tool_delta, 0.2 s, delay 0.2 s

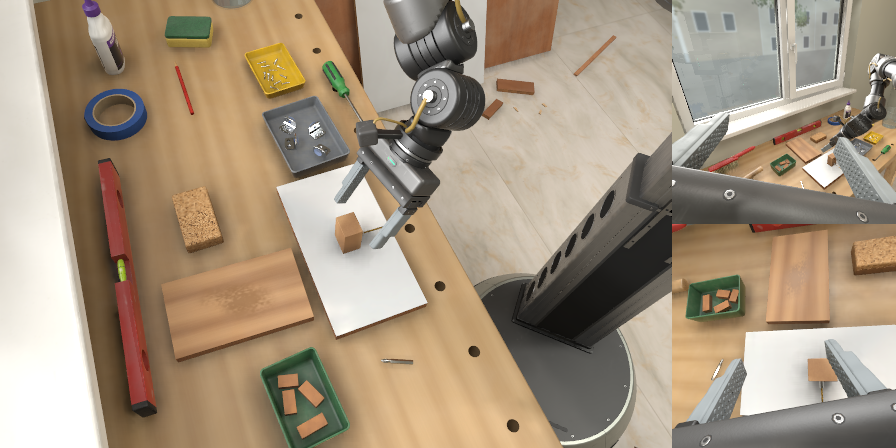R 59 669 400, -48 80 -36, -53 6 84, 83. L 508 257 77, -97 7 22, 24 27 93, 110. Camera 1710, 3 86 50, 100 -3 0

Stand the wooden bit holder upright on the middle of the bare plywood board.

R474514506493500505497 L500500500
